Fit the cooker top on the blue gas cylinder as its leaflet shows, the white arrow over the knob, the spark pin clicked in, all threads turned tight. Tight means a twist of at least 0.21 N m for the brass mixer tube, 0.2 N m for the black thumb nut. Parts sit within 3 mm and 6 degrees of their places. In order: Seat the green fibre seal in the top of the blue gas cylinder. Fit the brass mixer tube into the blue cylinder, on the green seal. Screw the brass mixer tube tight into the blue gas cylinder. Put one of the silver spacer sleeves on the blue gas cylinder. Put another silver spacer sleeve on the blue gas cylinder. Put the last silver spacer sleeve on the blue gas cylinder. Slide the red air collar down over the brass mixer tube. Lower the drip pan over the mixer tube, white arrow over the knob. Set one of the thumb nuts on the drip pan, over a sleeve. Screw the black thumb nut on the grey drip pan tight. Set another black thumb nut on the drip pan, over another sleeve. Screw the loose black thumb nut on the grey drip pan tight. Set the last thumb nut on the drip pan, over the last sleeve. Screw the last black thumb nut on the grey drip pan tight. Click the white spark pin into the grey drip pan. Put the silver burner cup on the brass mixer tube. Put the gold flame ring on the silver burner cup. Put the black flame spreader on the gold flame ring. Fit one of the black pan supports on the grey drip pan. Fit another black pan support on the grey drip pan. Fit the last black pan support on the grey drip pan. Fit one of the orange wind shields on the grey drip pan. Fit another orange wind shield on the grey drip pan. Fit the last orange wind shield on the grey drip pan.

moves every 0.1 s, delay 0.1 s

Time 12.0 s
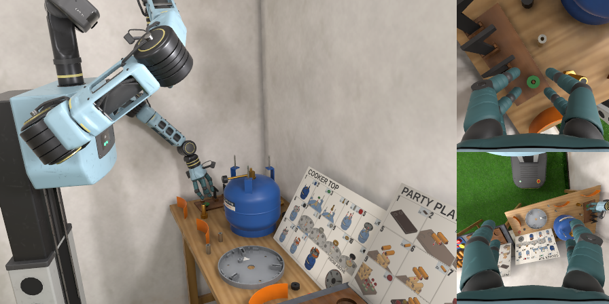C518 R455529511499600500491500600112t519434631i519566631m481566631r481434631e468509444 L466669638533594494484500401038t519527631i519473631m481473631r481527631e400561619

hold
hold
L499498498
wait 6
L500503499
L501508498
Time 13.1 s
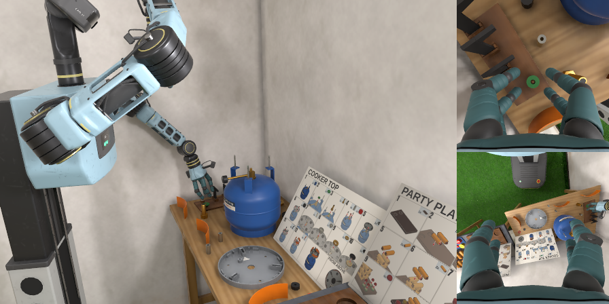C518 R455529511499600500491500600112t519434631i519566631m481566631r481434631e468509444 L466669638533594494484500401038t519527631i519473631m481473631r481527631e400561619

L503513498
L503516498
L503519498
L502520498
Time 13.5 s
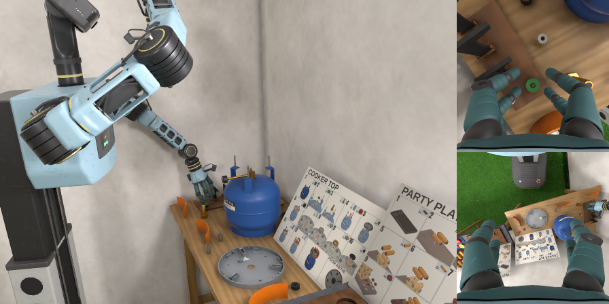C518 R455529511499600500491500600112t519434631i519566631m481566631r481434631e468509444 L467675638533594494484500401038t519527631i519473631m481473631r481527631e402567617

L501517498
L500511499501500499500
L500505499
hold
